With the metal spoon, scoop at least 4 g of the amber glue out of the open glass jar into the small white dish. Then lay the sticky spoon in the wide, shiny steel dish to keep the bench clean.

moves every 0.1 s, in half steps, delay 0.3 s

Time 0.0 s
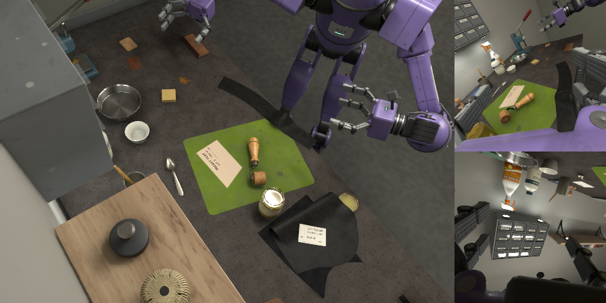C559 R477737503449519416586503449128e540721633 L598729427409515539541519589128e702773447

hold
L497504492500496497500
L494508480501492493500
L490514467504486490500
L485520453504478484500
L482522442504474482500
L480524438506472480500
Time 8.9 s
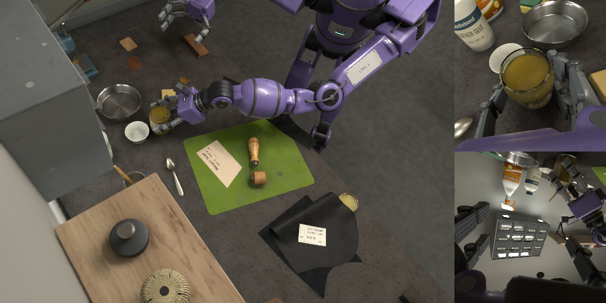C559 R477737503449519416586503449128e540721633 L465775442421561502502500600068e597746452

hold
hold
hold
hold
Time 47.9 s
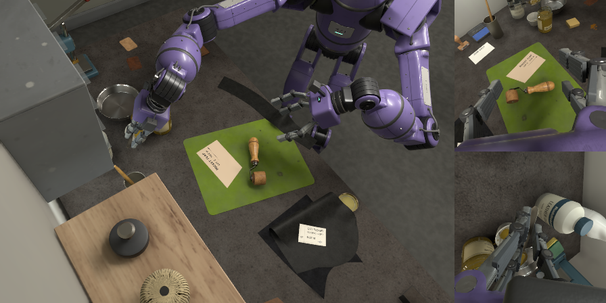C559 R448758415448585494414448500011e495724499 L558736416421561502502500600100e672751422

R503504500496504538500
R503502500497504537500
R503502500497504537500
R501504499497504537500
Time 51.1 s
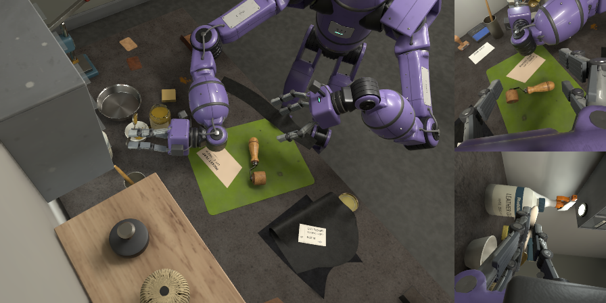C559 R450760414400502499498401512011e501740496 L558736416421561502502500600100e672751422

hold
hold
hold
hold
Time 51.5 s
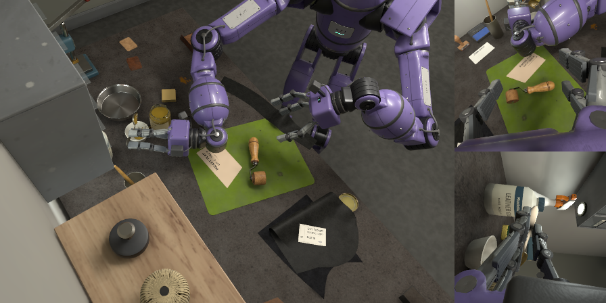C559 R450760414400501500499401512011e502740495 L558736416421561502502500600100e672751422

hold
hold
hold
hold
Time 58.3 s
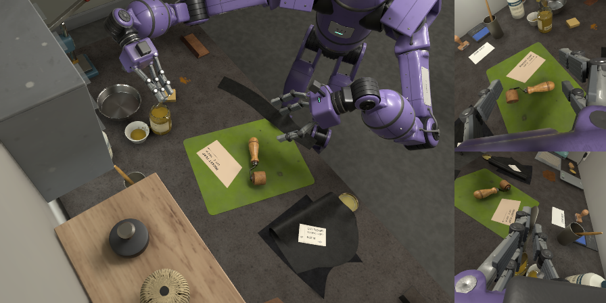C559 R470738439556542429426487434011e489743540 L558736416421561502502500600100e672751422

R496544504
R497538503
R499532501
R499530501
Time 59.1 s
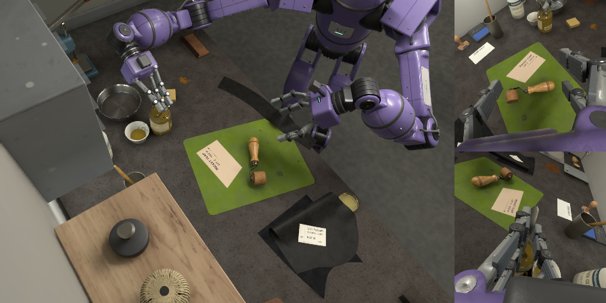C559 R468753440556542429426487434011e491750541 L558736416421561502502500600100e672751422

hold
R500500500
hold
R501496499
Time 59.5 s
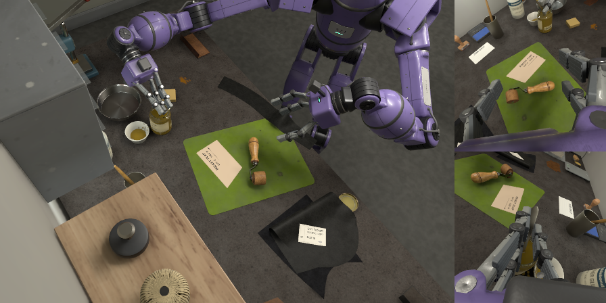C559 R468756440556542429426487434011e492751541 L558736416421561502502500600100e672751422

R507476496507500507500
R511454492513500516500e482458504
R517450486517500520500e479446501
R521460482520500523500
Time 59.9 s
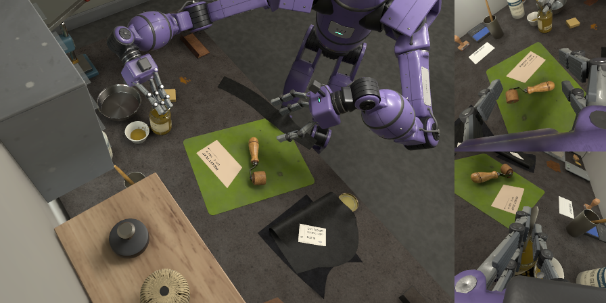C559 R468756440556542429426487434011e492751541 L558736416421561502502500600100e672751422

R520478483521500524500
R516496487520500526500
R514504489520500526500
R516504487521500524500
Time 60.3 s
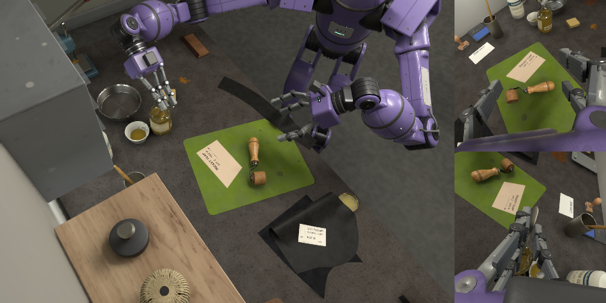C559 R472746437549558435428485432011e488741541 L558736417421561502502500600100e672751422

R516504487521500524500
R514506489520500526500
R510508493520500526500
R507512496521500524500
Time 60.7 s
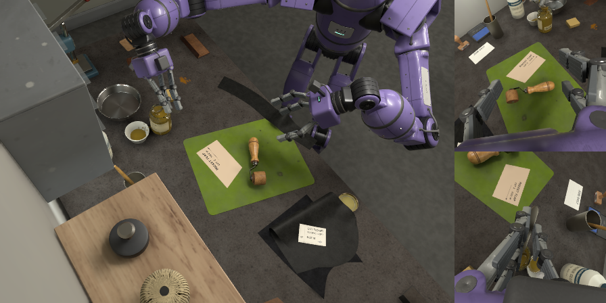C559 R475746434536576446431482429011e486733538 L558736417421561502502500600100e672751422

R506514494521500524500
R506514494520500526500
R507512493520500526500
R509512494521500524500
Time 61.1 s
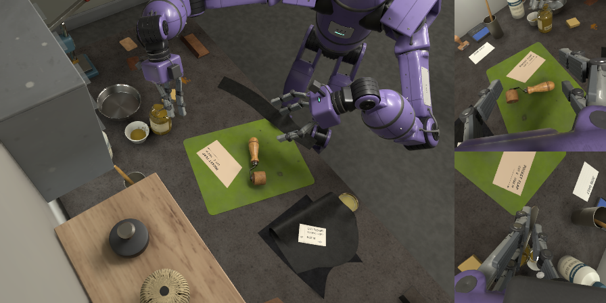C559 R478748432520589459435481426011e485727532 L558736417421561502502500600100e672751422

R509512494521500524500
R506512494520500523500
R503506497513500516500
hold
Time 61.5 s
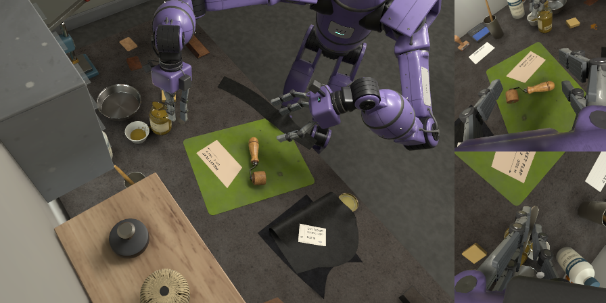C559 R479751431502597474439481423011e486724525 L558736416421561502502500600100e672751422

hold
hold
hold
hold
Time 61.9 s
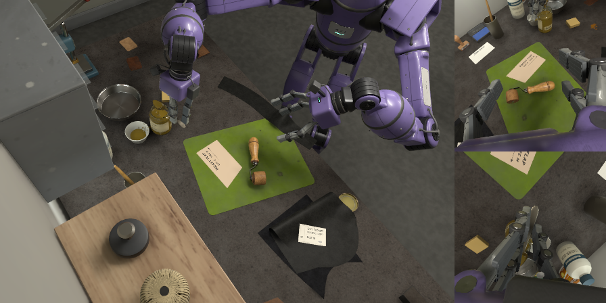C559 R480753430491598484441481422011e487723519 L558736416421561502502500600100e672751422

hold
hold
hold
hold
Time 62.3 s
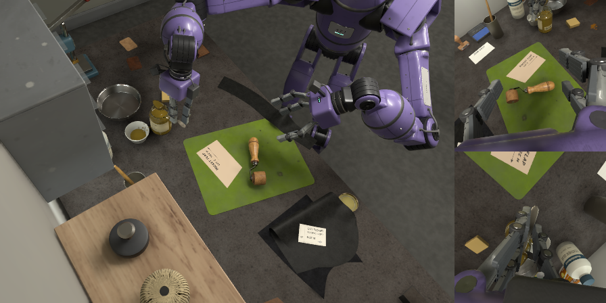C559 R480753430491598483441481422011e487723519 L558736416421561502502500600100e672751422

hold
R499502501
hold
hold
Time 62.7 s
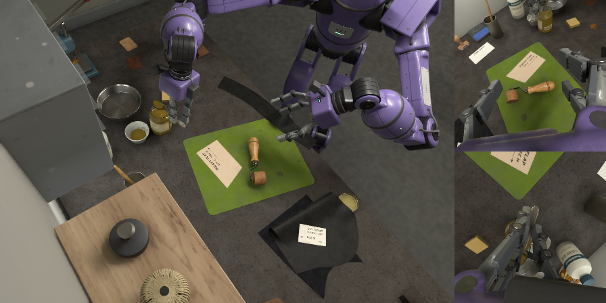C559 R480753430491598483441481422011e487723519 L558736416421561502502500600100e672751422

hold
hold
R492498494500506500500
R482498490500514500500
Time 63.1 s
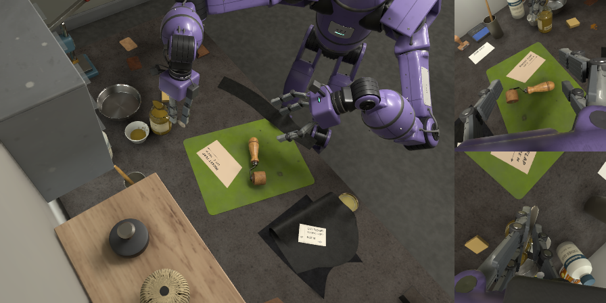C559 R480753430491598483441481422011e487723519 L558736416421561502502500600100e672751422

R470500484500524500500
R462500479500530500500
R458498474500534500500
R455498474500536503500
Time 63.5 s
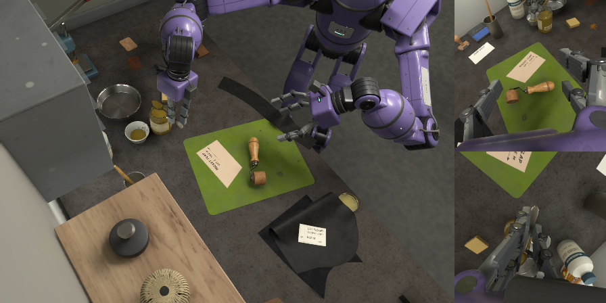C559 R478753429490598484437482425011e487723518 L558736417421561502502500600100e672751422

R453498473500538503500
R452498474499538501500
R452498474499538501500
R453500476500538503500
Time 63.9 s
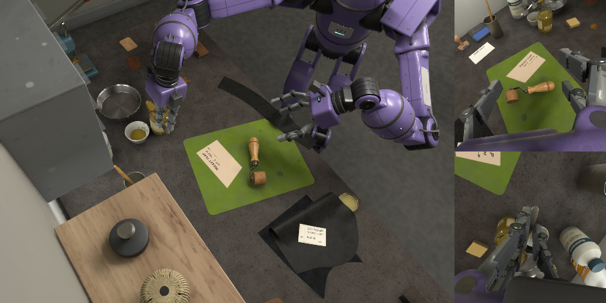C559 R469753424487598487420482443011e490722510 L558736416421561502502500600100e672751422

R453506476500538503500
R453512479500536503500
R458516486499532507500
R465516490497528514500
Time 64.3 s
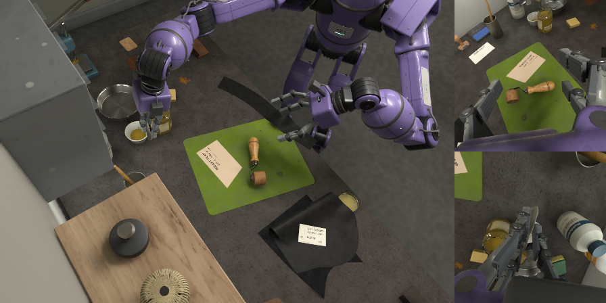C559 R458753419484598492407482468011e494719500 L558736416421561502502500600100e672751422

R476514493497520523500
R489512497497512528500
R496508499497506534500
R500506500496504535500
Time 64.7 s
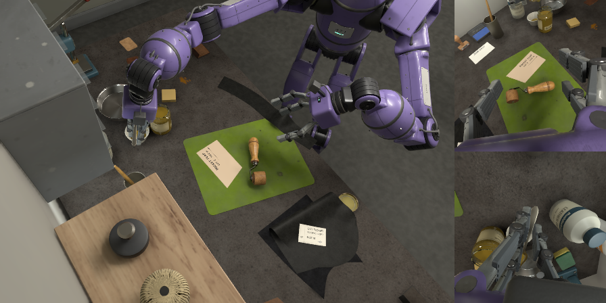C559 R449756415478597496403478492011e499717492 L558736416421561502502500600100e672751422

R504506499496502535500
R506504500496502535500
R503504500497502537500
R503504500496502538500e494512517
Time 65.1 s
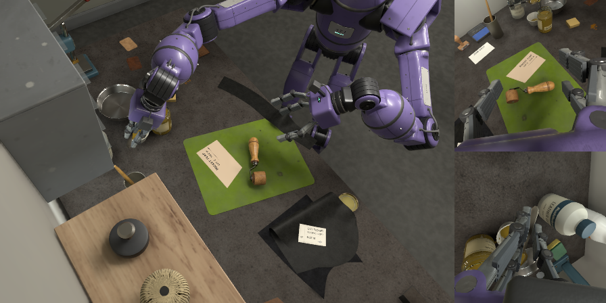C559 R448758415454589495411454499011e496722497 L558736416421561502502500600100e672751422

R503504500496504538500
R503502500496504535500
R503504500496504535500
R501502499497504537500
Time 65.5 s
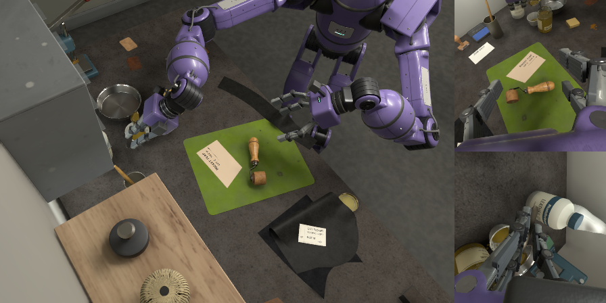C559 R449759415431572493428431502011e494726502 L558736416421561502502500600100e672751422

R501504499498504538500
R503502500497506537500
R503502500497506537500
R501502499497506537500
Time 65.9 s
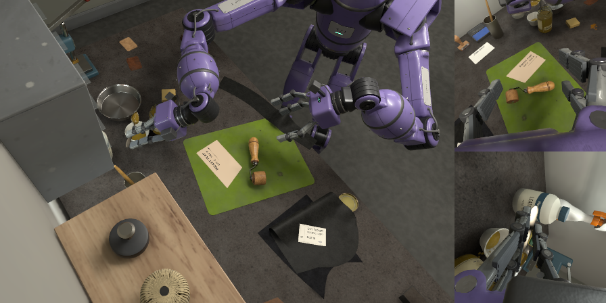C559 R449759415414550494450414507011e495730502 L558736416421561502502500600100e672751422

R500502500498506535500
R501502499498504533500
R501500499498504524500
R503500500499502516500
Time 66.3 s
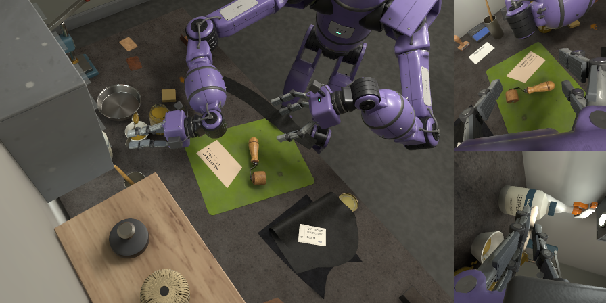C559 R450760414403524497476403510011e498735499 L558736416421561502502500600100e672751422

R501498501499500510500
hold
hold
R499502499500502500500
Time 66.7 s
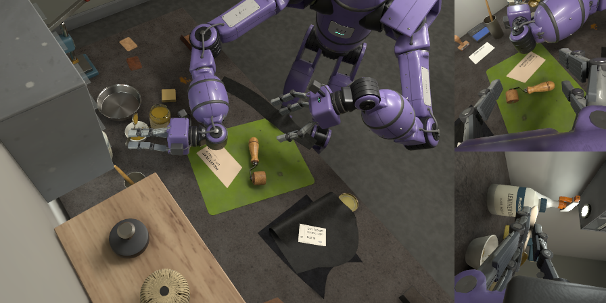C559 R450760414400505499495401512011e501739496 L558736416421561502502500600100e672751422

hold
R500500500
hold
R499500501501500501500
